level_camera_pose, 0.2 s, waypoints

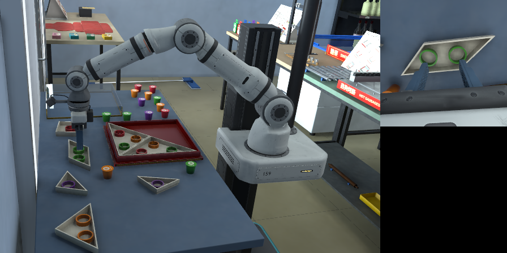R -317 639 1246, 1 100 0, -24 0 97, 56. Base. Camera 1478, 4 40 91, 100 -9 0
R421660562501600500476500597056 B500500500

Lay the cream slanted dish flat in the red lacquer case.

R420660561500600500475500597056
